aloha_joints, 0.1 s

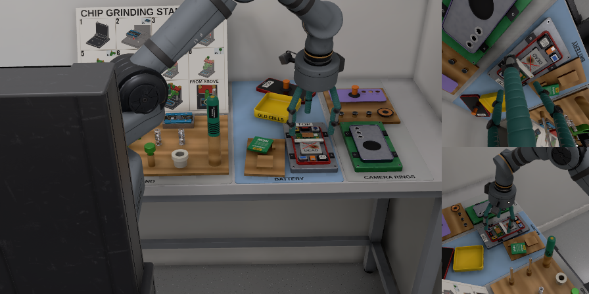R joints 36 28 44 87 0 52 4, 429 -475 861, 18 -1 -98, -98 1 -18, 94. Torso joints 720. Base. Camera -729 -266 1568, 83 1 -55, 0 -100 -2
[0.620, 0.493, 0.773, 1.515, -0.009, 0.905, 0.067, 0.74, 0.720, 0.000, 0.000, 0.000]

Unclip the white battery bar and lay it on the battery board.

[0.615, 0.499, 0.789, 1.522, -0.003, 0.881, 0.071, 0.74, 0.720, 0.000, 0.000, 0.000]
